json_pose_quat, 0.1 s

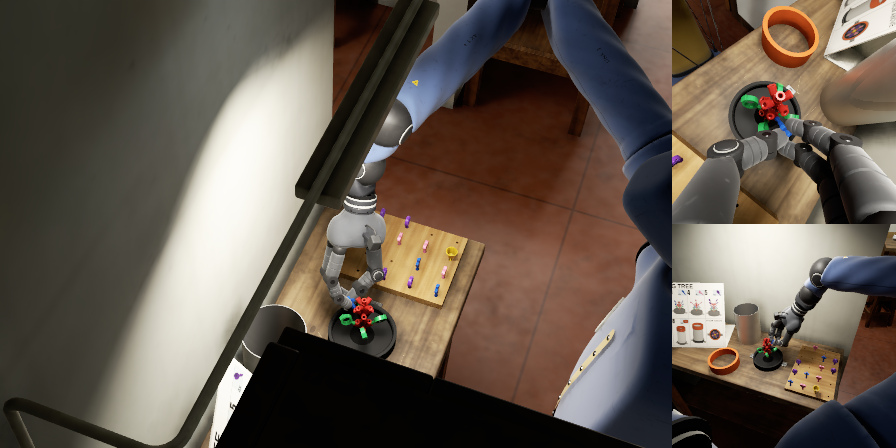R 607 18 75, -16 46 -87, 69 68 23, 0, tips 0 -5 174, 15 10 177, -15 2 175. Camera 110 1013 1655, 30 -56 -78, -87 -49 2
{"arm": {"position": [0.607, 0.018, 0.075], "rotation": [0.163, -0.350, -0.902, -0.192], "gripper": 0.000, "thumb": [0.000, -0.005, 0.174], "index": [0.015, 0.010, 0.177], "middle": [-0.015, 0.002, 0.175]}}

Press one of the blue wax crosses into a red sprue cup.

{"arm": {"position": [0.607, 0.018, 0.074], "rotation": [0.164, -0.348, -0.903, -0.189], "thumb": [0.000, 0.015, 0.163], "index": [0.015, -0.014, 0.165], "middle": [-0.015, -0.013, 0.167]}}
